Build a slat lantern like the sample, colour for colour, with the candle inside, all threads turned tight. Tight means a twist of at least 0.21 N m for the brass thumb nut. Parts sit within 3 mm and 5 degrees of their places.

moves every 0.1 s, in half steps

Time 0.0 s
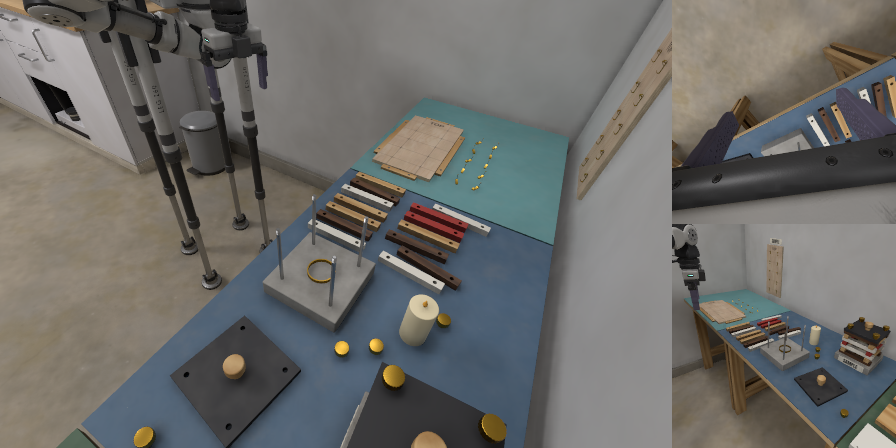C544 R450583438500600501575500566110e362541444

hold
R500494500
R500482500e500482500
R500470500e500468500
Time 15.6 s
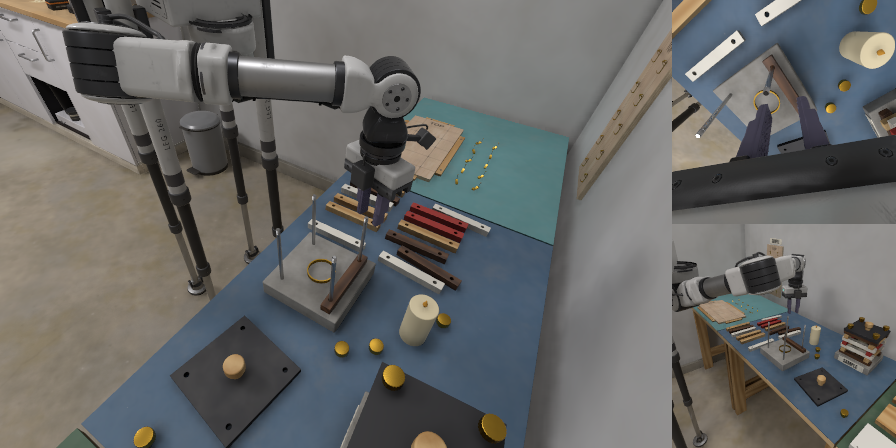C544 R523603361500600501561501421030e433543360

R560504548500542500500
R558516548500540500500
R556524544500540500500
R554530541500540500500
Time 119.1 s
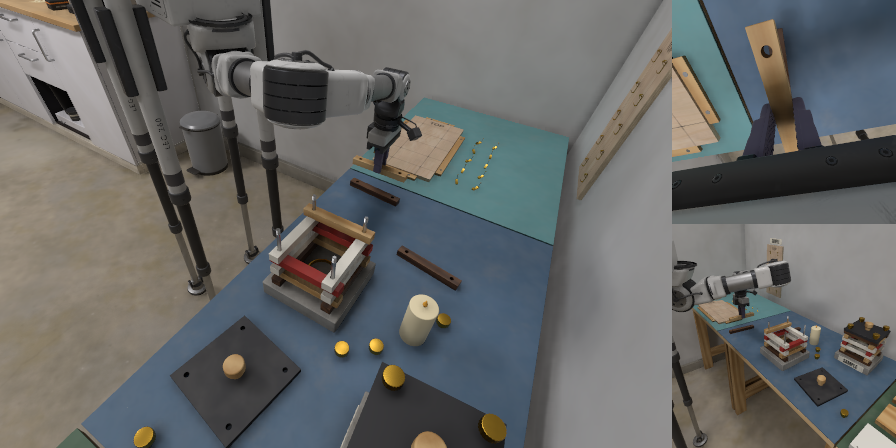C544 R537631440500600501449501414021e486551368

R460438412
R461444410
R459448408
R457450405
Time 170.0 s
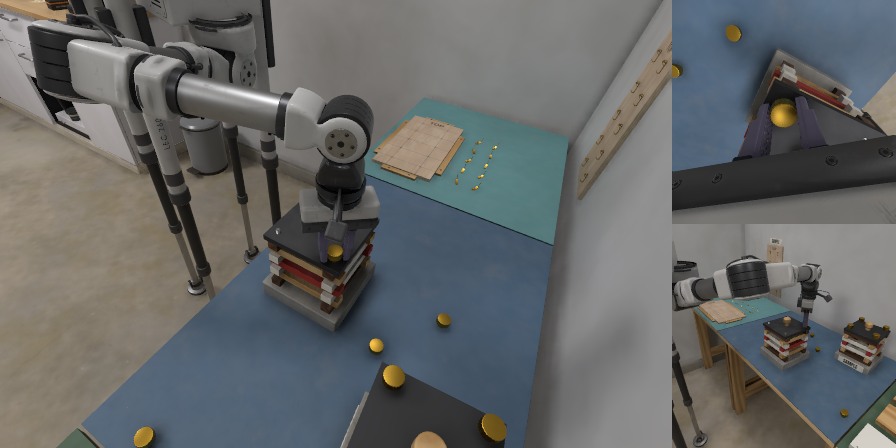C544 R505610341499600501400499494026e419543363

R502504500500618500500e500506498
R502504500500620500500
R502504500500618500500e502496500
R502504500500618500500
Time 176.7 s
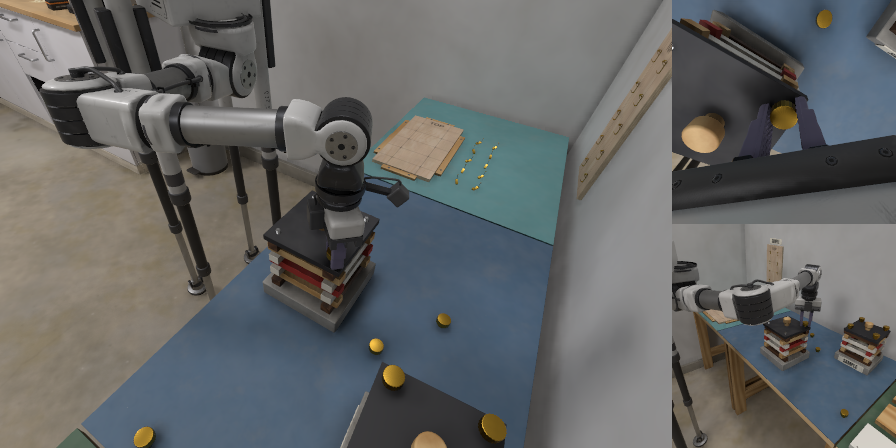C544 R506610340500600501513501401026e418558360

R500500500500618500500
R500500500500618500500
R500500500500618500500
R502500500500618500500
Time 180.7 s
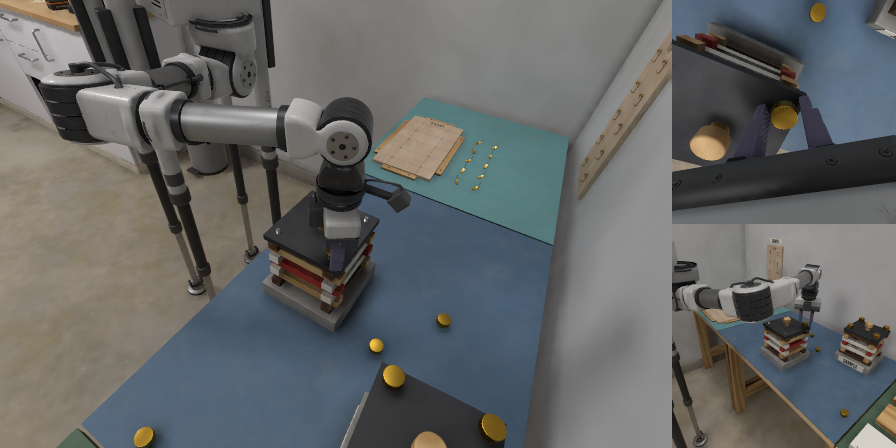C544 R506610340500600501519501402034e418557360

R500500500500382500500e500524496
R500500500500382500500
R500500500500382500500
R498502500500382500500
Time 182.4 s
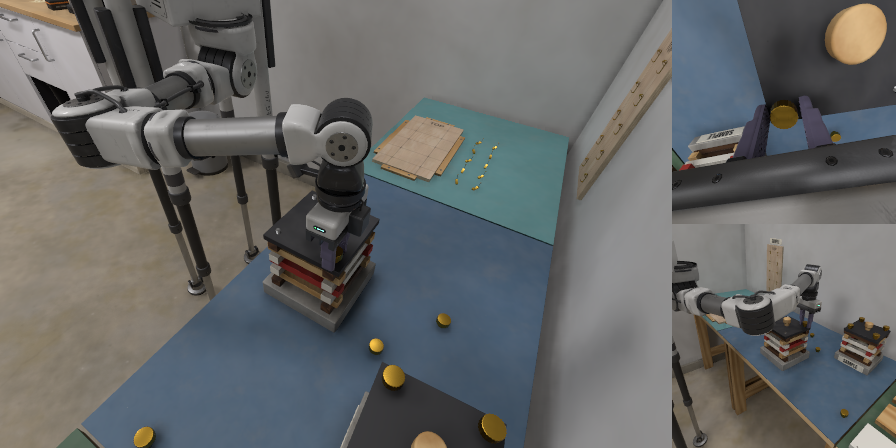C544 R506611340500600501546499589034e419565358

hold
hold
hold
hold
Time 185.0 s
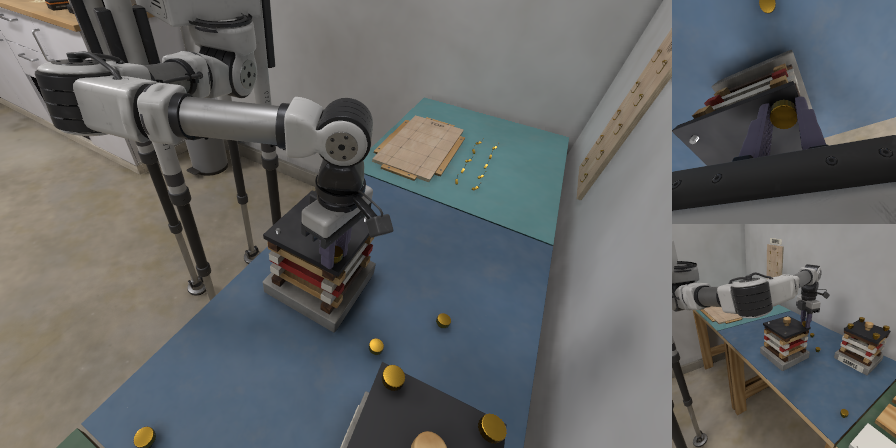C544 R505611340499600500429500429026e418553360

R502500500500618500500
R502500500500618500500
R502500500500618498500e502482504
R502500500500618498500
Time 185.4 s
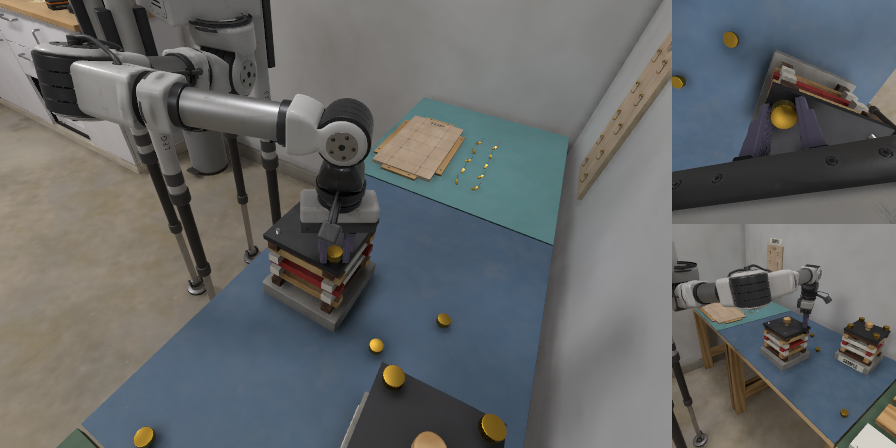C544 R505611340499600501400499503026e419548361

R502500500500618500500
R502500500500618500500
R502500500500618500500
R502500500500618500500
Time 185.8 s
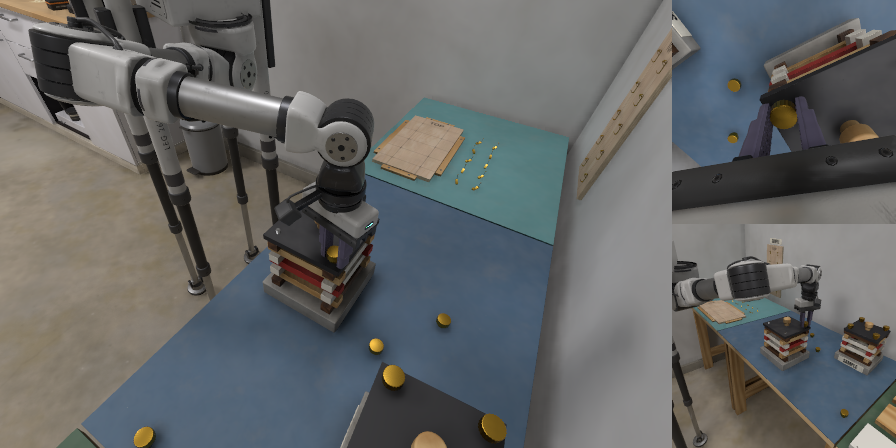C544 R505611340499600501434499575026e419543363

R502500500500618500500
R502500500500594500500e503480506
R502498500500550500500
R502498500500516500500
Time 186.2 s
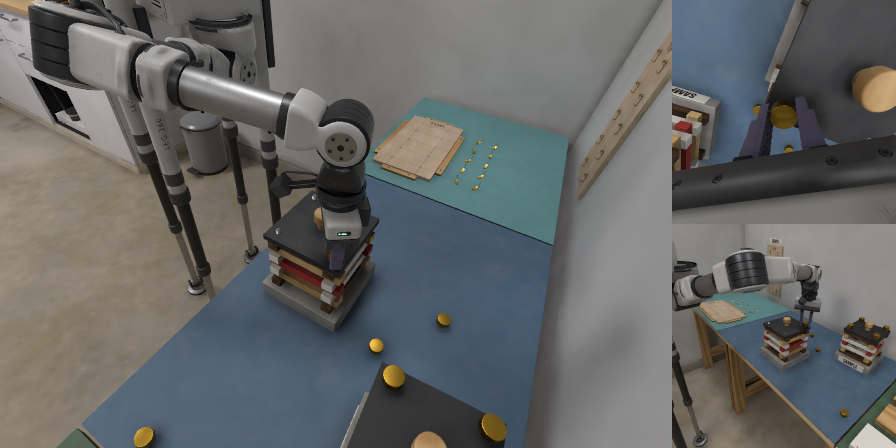C544 R505611340499600501490499599026e420539364

hold
hold
R502498500500498500510
R502498500500498500508
hold
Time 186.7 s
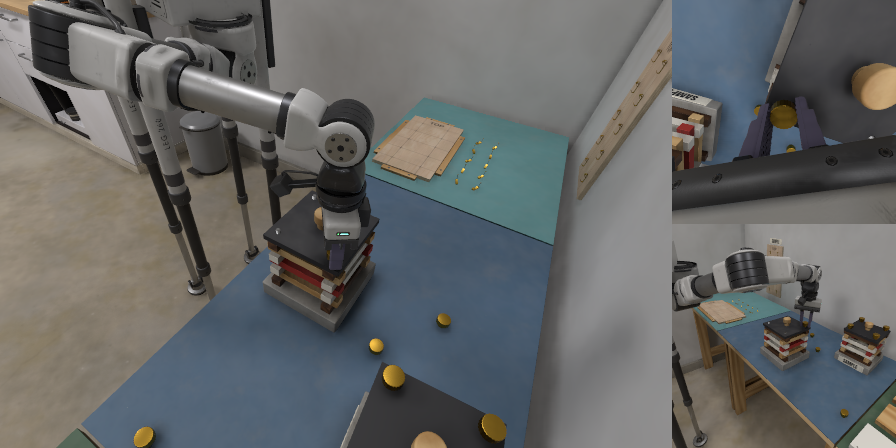C544 R506611340499600501491499600028e420539364

hold
R500500500500492500500
R498500500500454500500
R498500500500412500500
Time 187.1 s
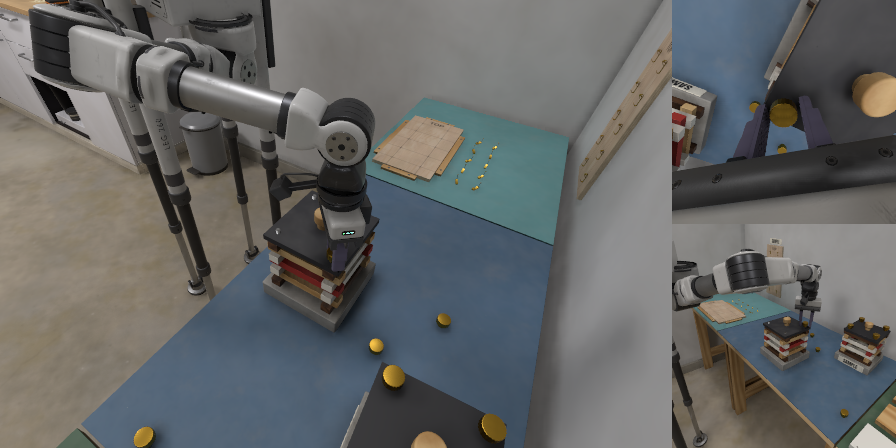C544 R506610340499600501472499596034e420539364

R500500500500388500500
R500502500500382500500
R500502500500382500500
R498500500500382500500
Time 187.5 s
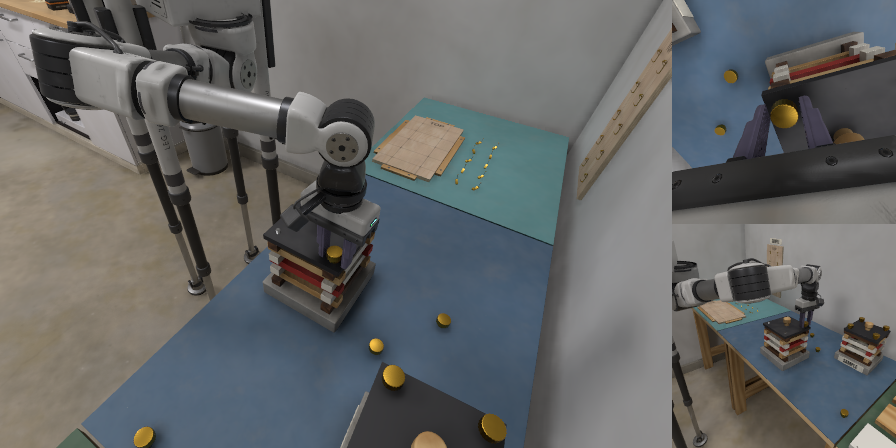C544 R506611340499600501411499546034e419545362

R500500500500382500500
R500500500500382500500e493532493
R500500500500382500500
R500500500500382500500
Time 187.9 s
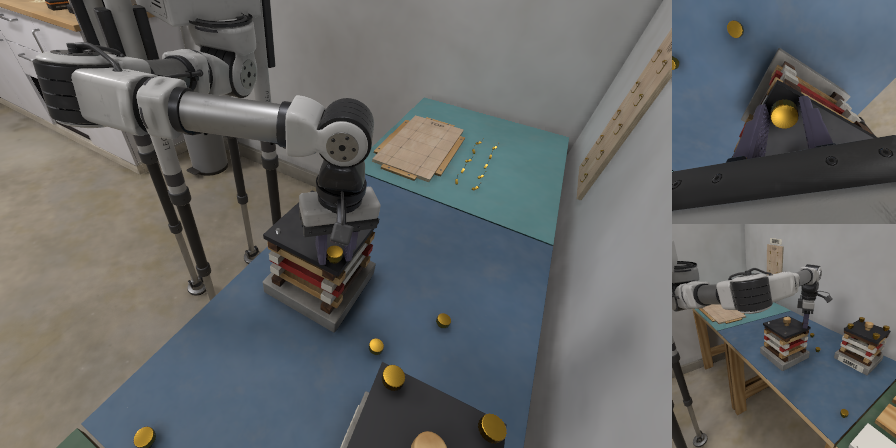C544 R506611340499600501406500467034e419551361

R500500498500382500500
R500500500500382500500
R500500500500382500500
R500500500500380498500
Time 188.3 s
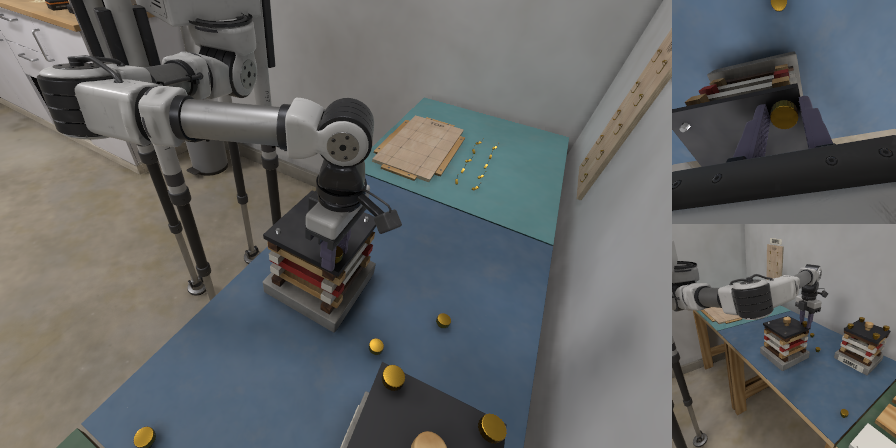C544 R506611340499600501460500409034e419555360

R500500500500380500500
R500500500500382500500
R500502500500382500500
R498500500500382500500
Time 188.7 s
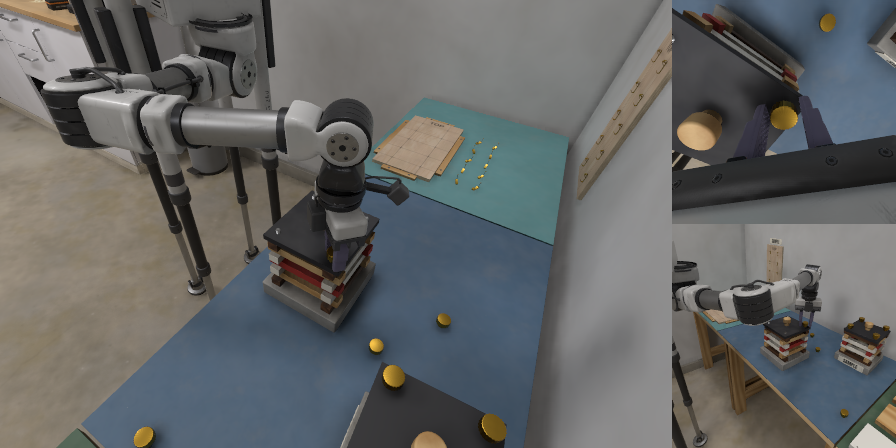C544 R506611340500600501539501408034e418558359

R498500500500382500500
R500500500500382500500
R500502500500382500500
R500500500500382500500e504522496
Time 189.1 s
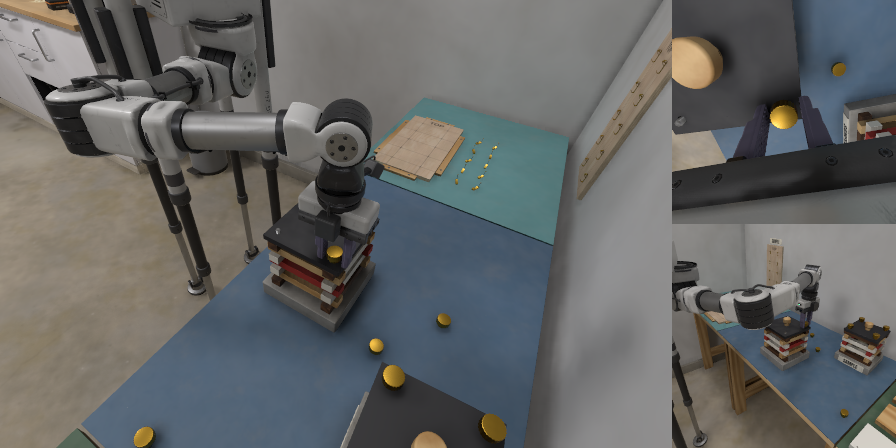C544 R506611340500600501594501466034e418561359

R500500500500382500500
R502500500500382500500
R500500500500382500500
R500500500500382500500
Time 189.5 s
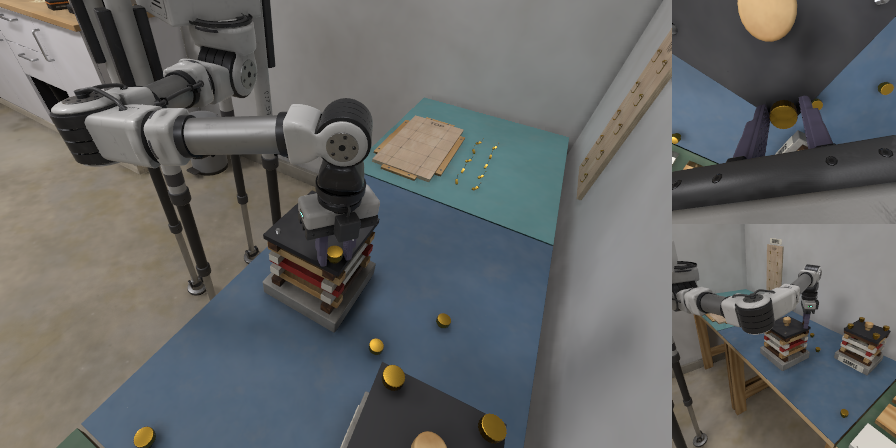C544 R506611340500600501589500545034e419564359

R500500500500382500500
R500500500500388500500
R500500500500426500500
R498500500500468500500
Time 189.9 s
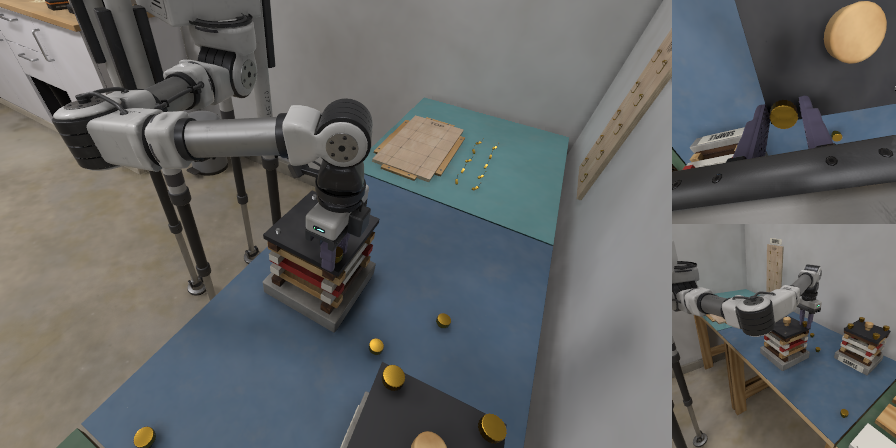C544 R506611340500600501546499589034e419566358

hold
R500500500
hold
R500500500500502500486
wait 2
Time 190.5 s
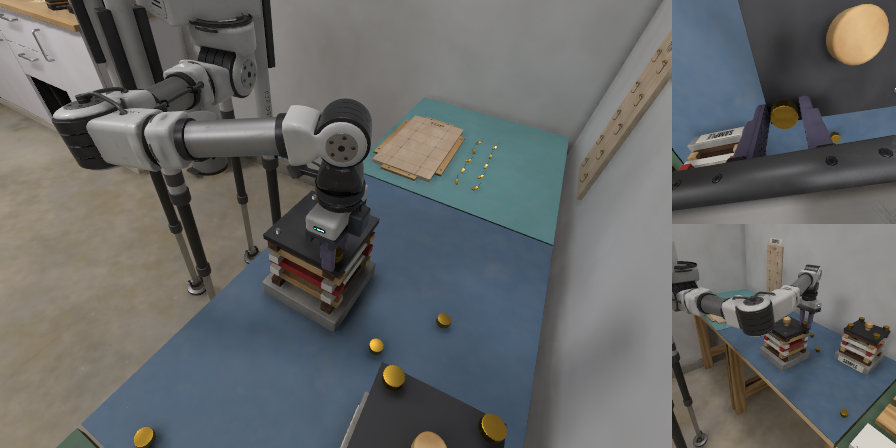C544 R506611340500600501546499589034e419566358

hold
hold
hold
R500500500500524500493
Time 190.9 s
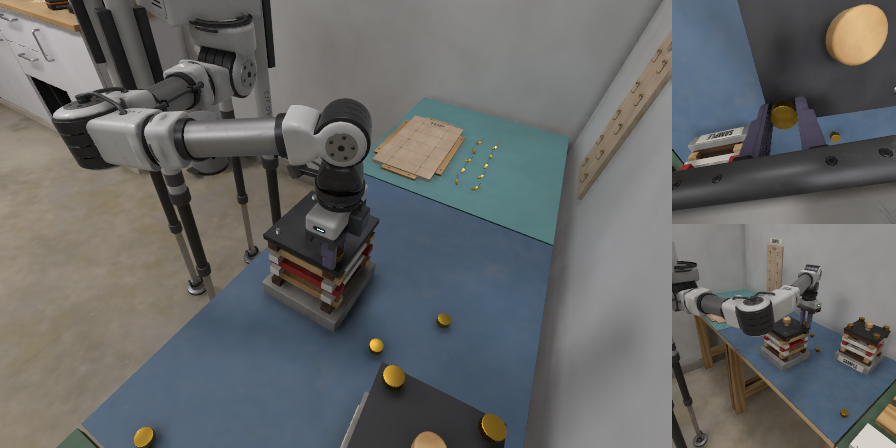C544 R506611340500600501546499589026e419566358

R500500500500566500500
R500500500500602500500
R500500500500616500500
R500500498500618500500e502492500
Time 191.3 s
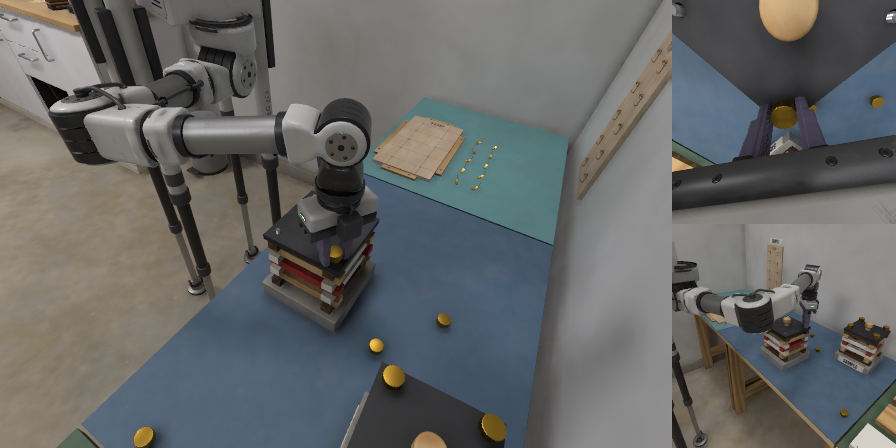C544 R506611340500600501592500539026e419564359

R500500498500618500500
R500500498500620500500
R500500500500620500500
R500500500500618500500
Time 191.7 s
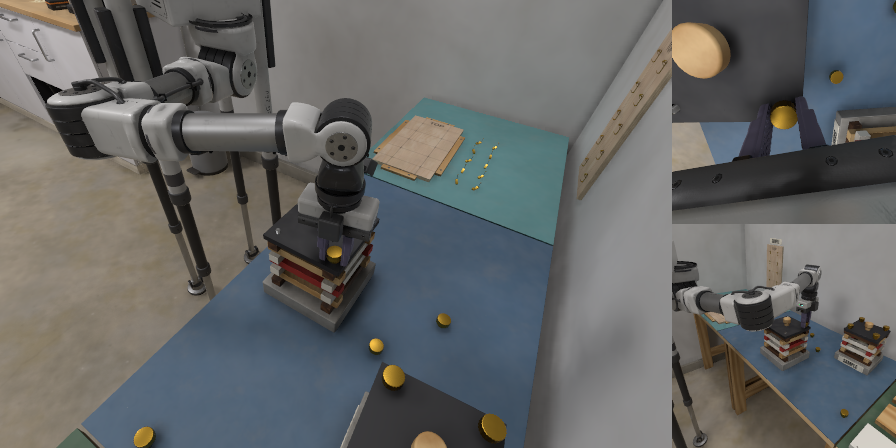C544 R506611340500600500591500460026e418562359

R500500500500618500500
R500500500500618500500
R500500500500618500500
R500500500502618500500e498490502
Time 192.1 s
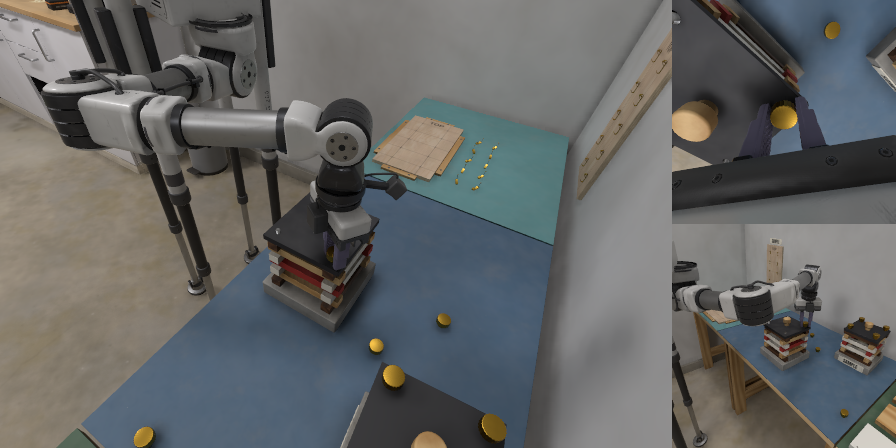C544 R506611340500600500534500406026e418559359

R500500500502618500500
R500500500500618500500
R500500500500620500500
R500500500500620500500
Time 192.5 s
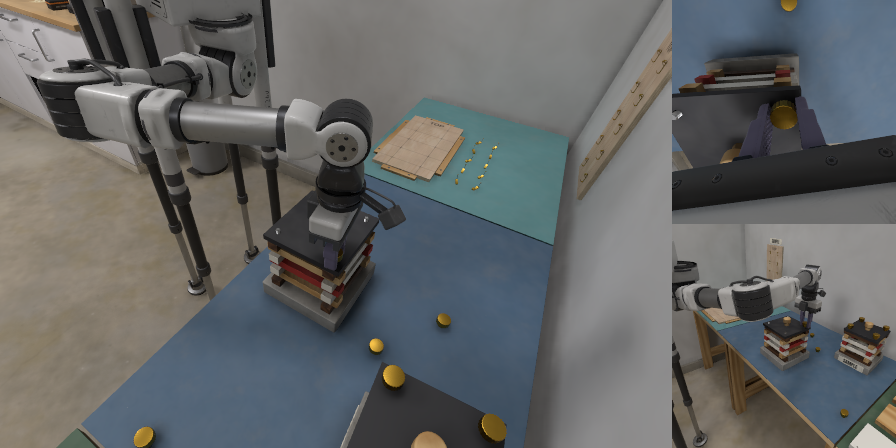C544 R506611340500600501454500411026e418556360

R500500500500618500500
R500500500500618500500
R500500500500618500500
R502498500500618500500e500484504
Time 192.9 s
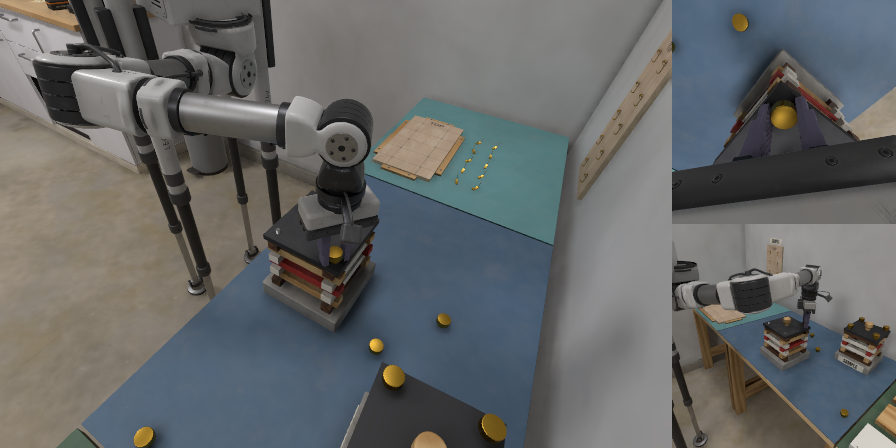C544 R506611340499600501404500472026e418551361

R502498500500618500500
R502498500500618500500
R502498500500618500500
R502498500500618500500
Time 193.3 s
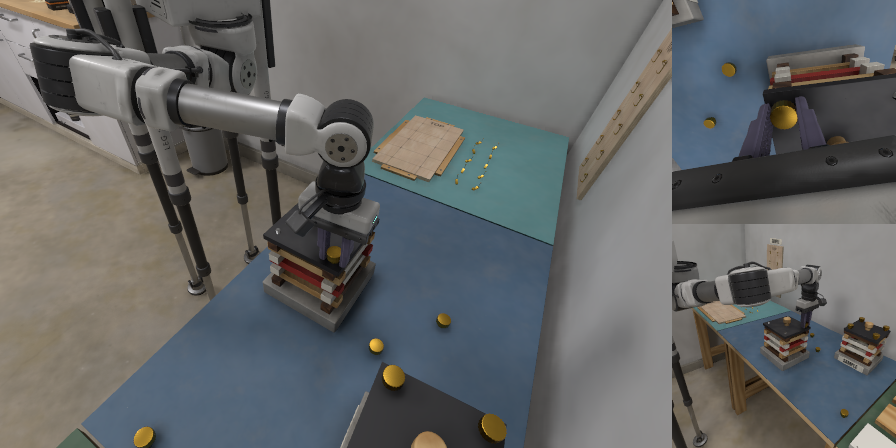C544 R505611340499600501414499551026e419547362

R502498500500618500500
R502498500500618500500
R502498500500618500500
R504498500500594500500
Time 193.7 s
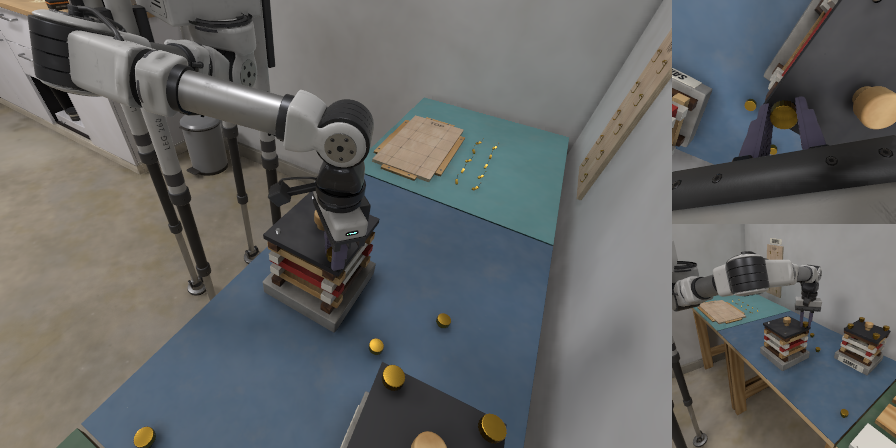C544 R505611340499600501478499597026e420541364

R504498500500552500500
hold
hold
hold
R504498500500498500510
R504498500500498500508
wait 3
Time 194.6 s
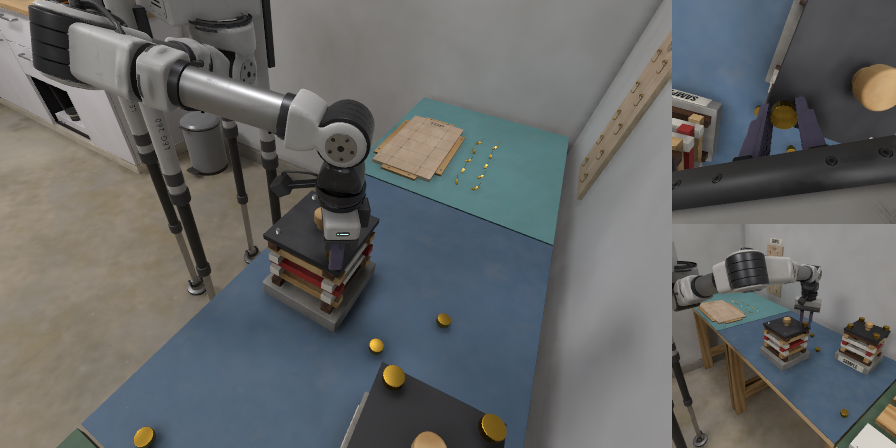C544 R505611340499600501491499600026e420539364

hold
hold
hold
R498500500500476500500e494514495
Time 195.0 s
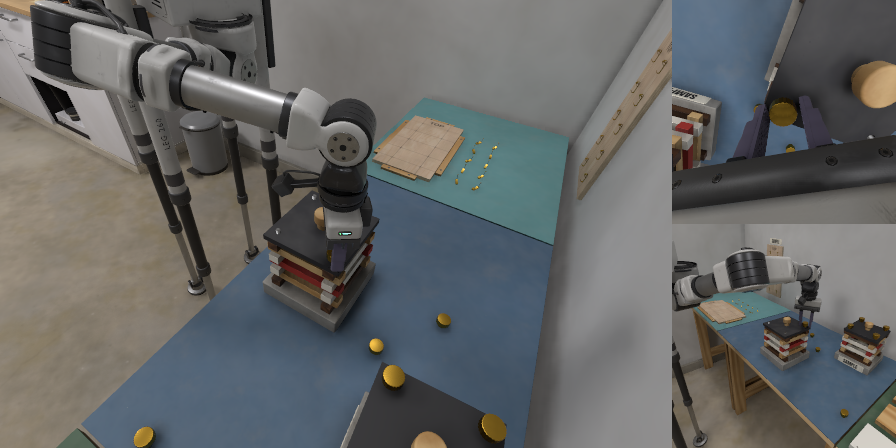C544 R506611340499600501490499599034e421539364

R498500500500432500500
R498502500500396500500
R500502500500384500500
R500500500500382500500
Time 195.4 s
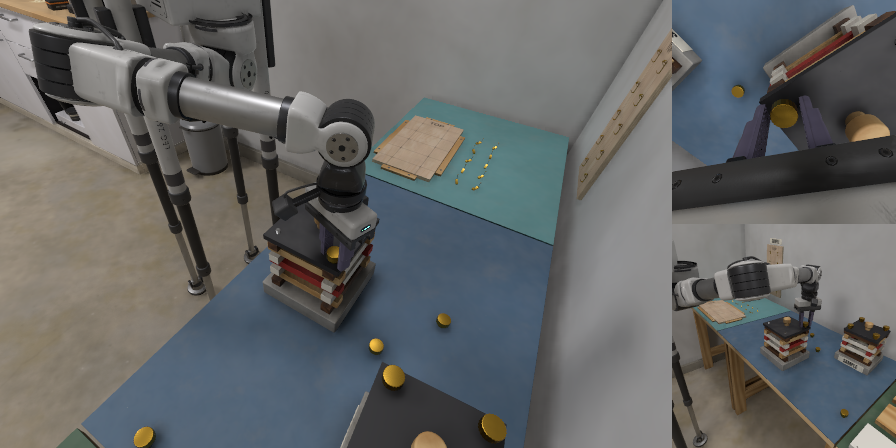C544 R506611340499600501429499571034e419544363

R500500500500382500500
R500500500500382500500
R500500500500382500500
R500500500500382500500e497530494
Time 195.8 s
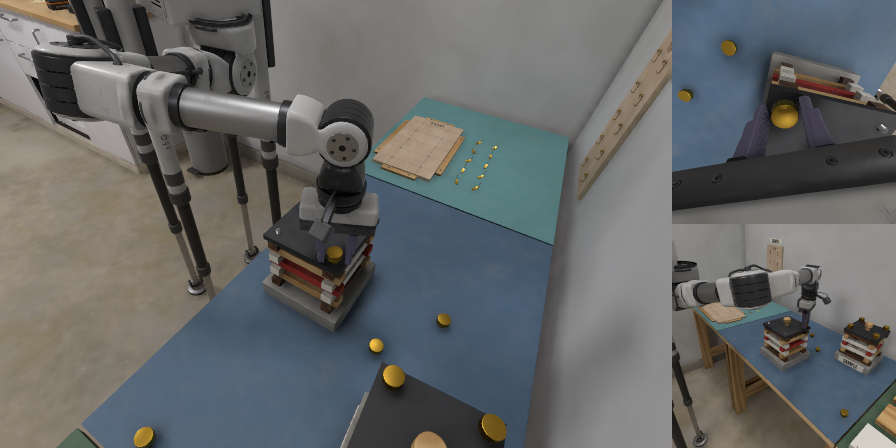C544 R506611340499600501400499497034e419549361

R500500500500382500500
R498500500500382500500
R500500500500382500500
R500500500500382500500
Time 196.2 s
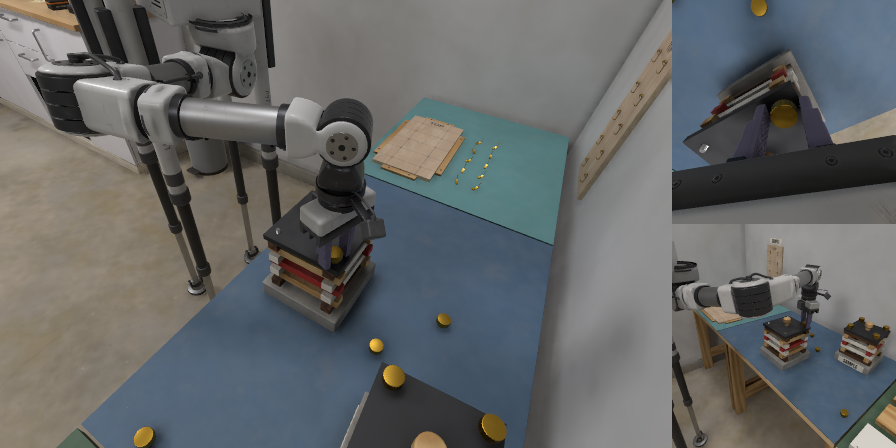C544 R506611340499600501434500425034e418554360

R500500500500380500500
R500500500500380500500
R500500500500382500500
R500500500500382500500
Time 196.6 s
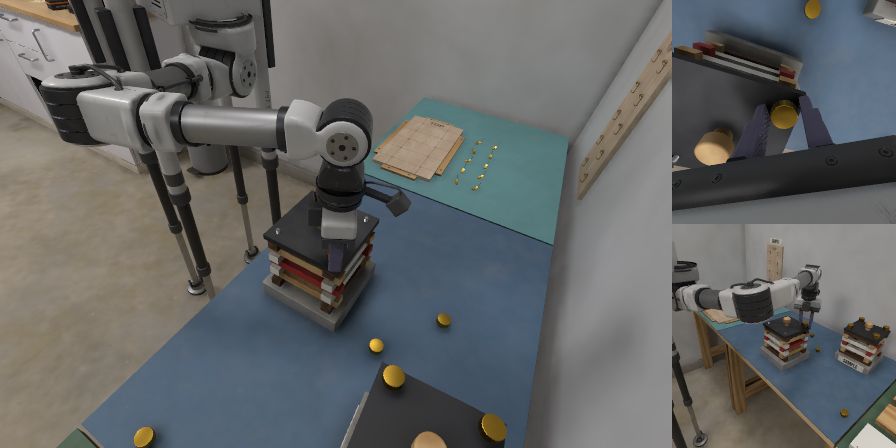C544 R506611340500600501510501400034e418557360

R500500500500382500500
R500500500500382500500
R500500500500382500500e502524496
R500500500500382500500
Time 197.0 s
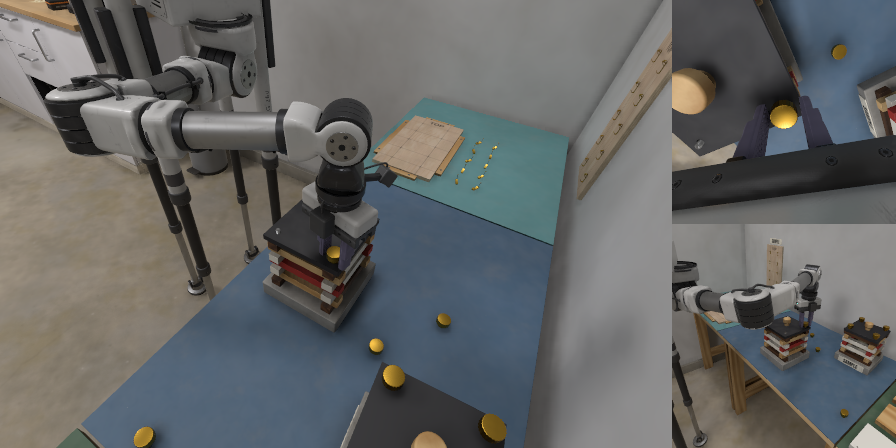C544 R506611340500600501579501439034e418561359

R500502500500382500500
R500500500500382500500
R500500500500382500500
R500500500500382500500
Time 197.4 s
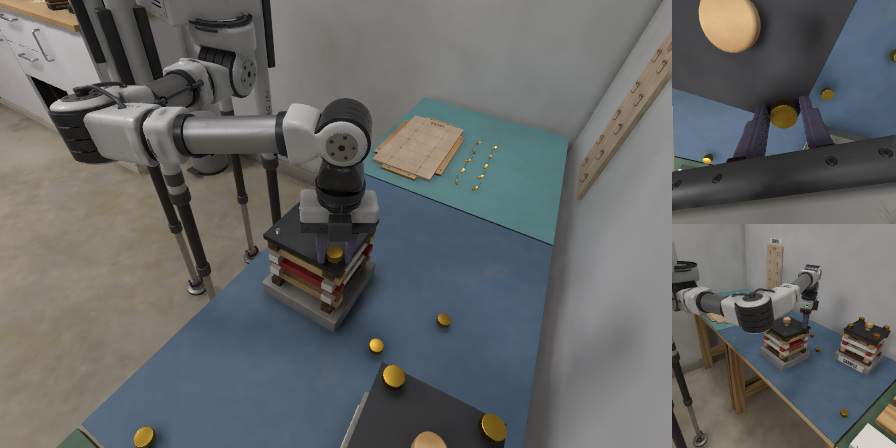C544 R506611340500600501599500516034e419564359

R500500500500382500500
R500500500500380500500
R500500500500380500500
R498500500500406500500
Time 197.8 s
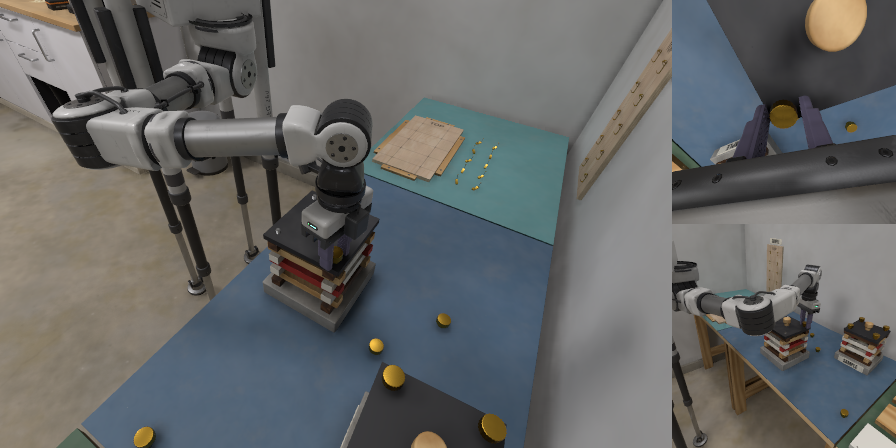C544 R506611340500600501556499583034e419566358

R498500500500450500500
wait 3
R500500500500500500486
hold
hold
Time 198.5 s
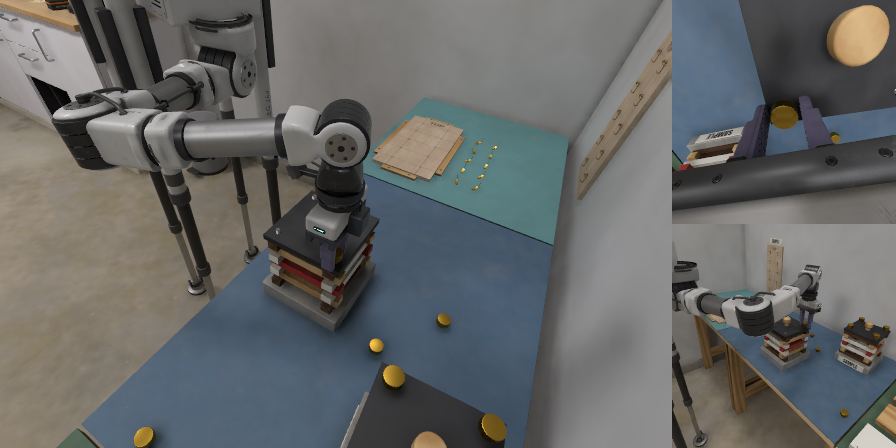C544 R506611340500600501545499589034e419566358

hold
hold
hold
R500500498500526500500
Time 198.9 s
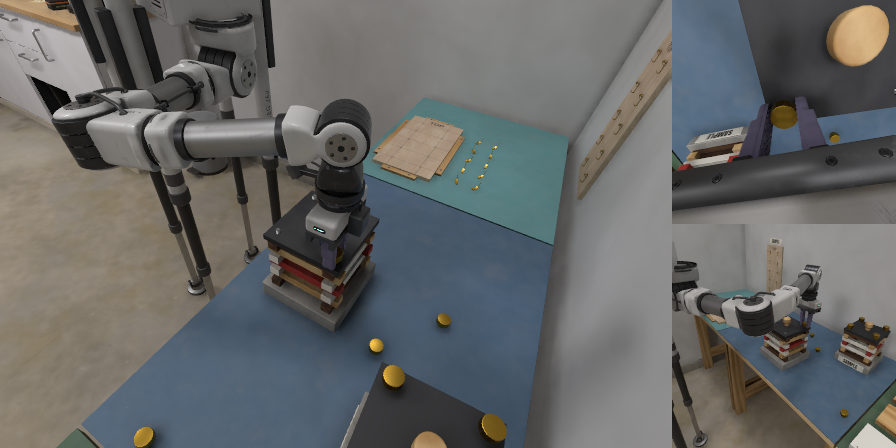C544 R506611340500600501545499589026e419566358

R500500498500568500492
R500500498500604500500
R500500498500618500500e502492500
R500500498500620502500
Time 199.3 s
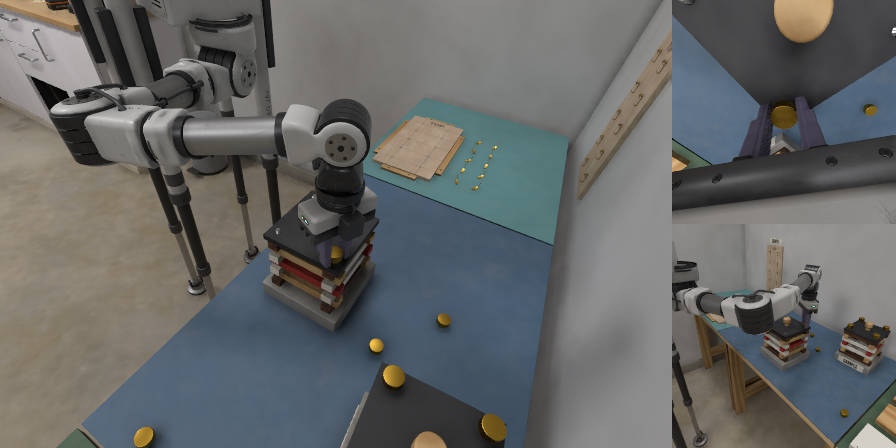C544 R506611340500600501587500549026e419565359

R500500498500620502500
R500500498500620500500
R500500498500620500500
R500500498500620500500
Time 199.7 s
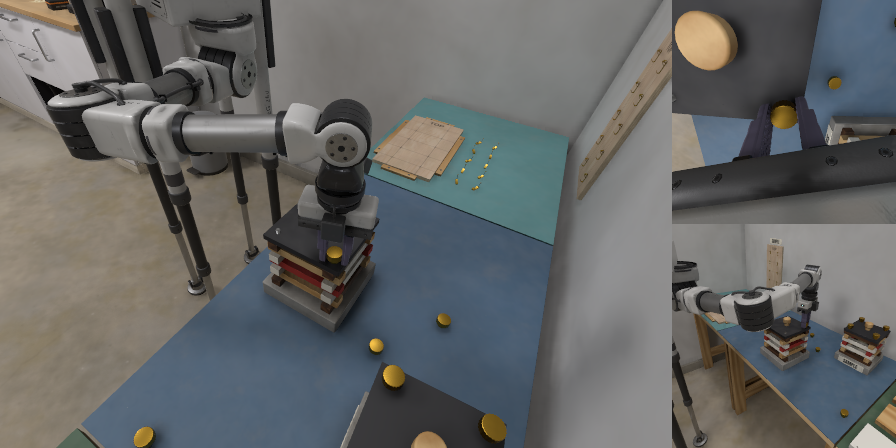C544 R506611340500600501595500470026e418562359

R500500498500622500500e502494500
R500500498500622500500
R500500500500620500500
R500500500500620500500
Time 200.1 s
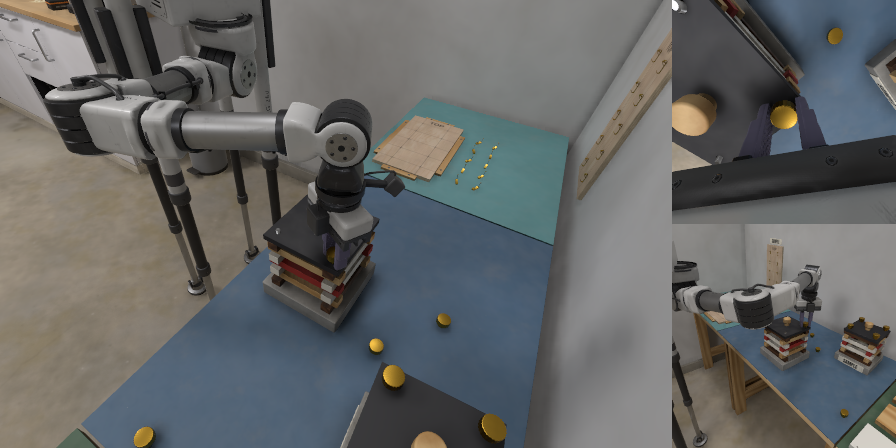C544 R506611340500600501542501409026e418560359

R500500500500620500500
R500500500500620500500
R500500500500618500500
R500500500500620500500
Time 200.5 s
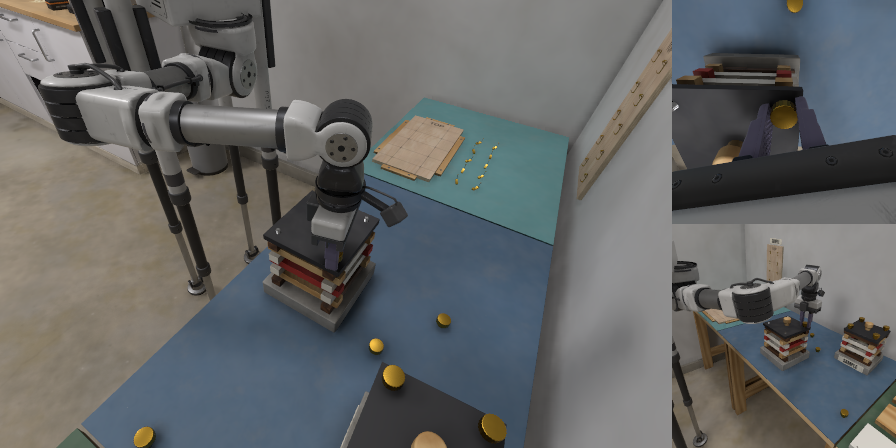C544 R506611340500600500463500407026e418557360

R500500500500620500500
R500498500502622500500
R500498500500622500500
R500500500500598500500
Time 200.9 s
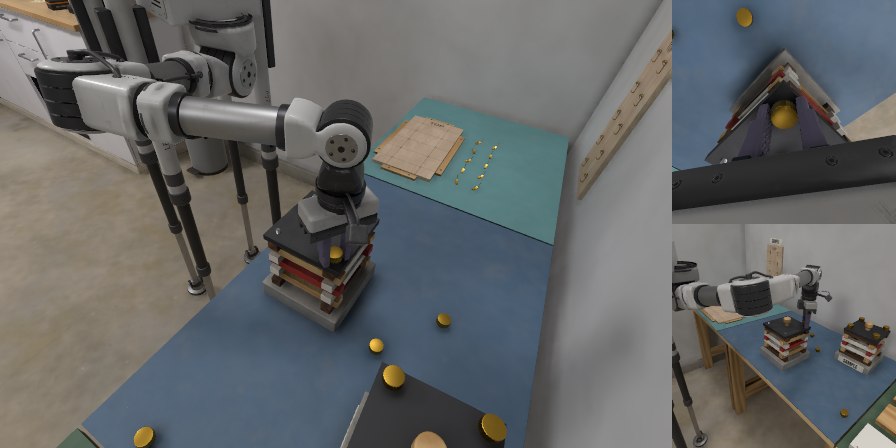C544 R506611340500600501407500464027e418552361

R500500502500554500500
hold
hold
hold
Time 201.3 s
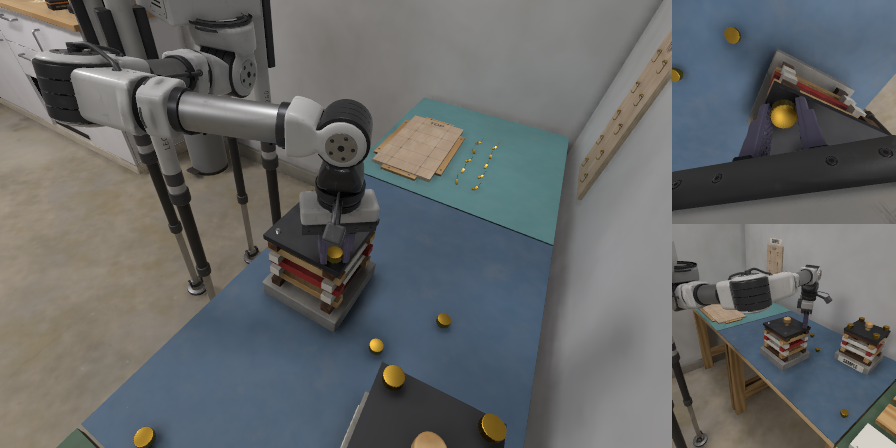C544 R506611340500600501401500486026e418551361

R502500500500516500504
R502500500500528500500
R502500500500524500500
hold
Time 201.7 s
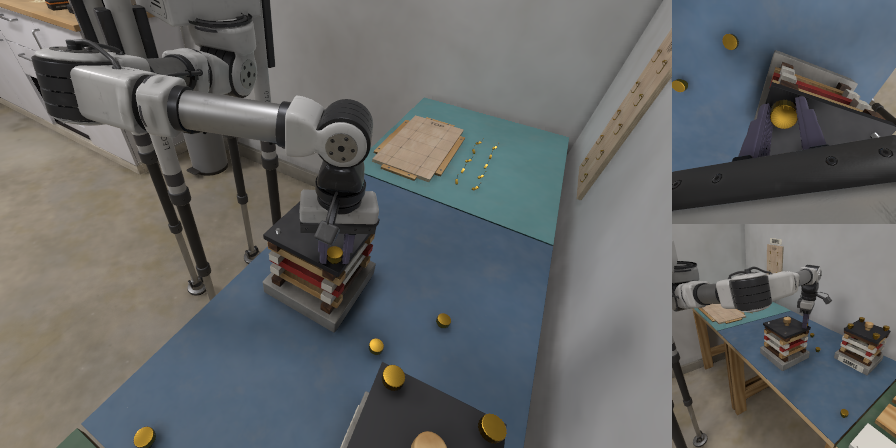C544 R506611340500600501400500497026e418550361

hold
hold
hold
R502500500500502500513
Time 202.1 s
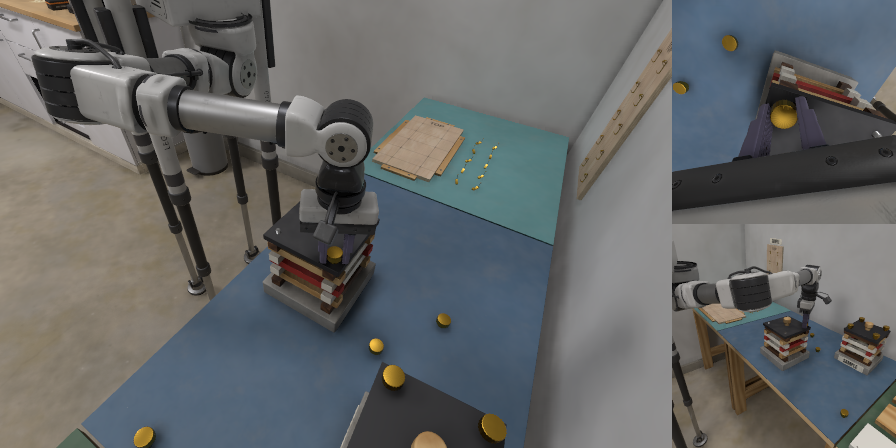C544 R506611340500600501400500499033e419550361

hold
hold
hold
R498488500500498500500
R500466500500496500500
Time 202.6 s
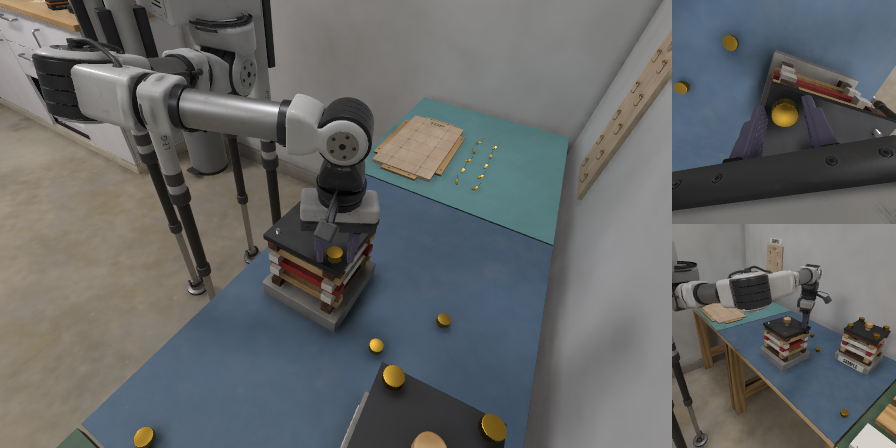C544 R506610340499600501400499499039e419550361

R507442495500484500500
R519424486500466500500
R535442473500450500500
R550490463500442500500
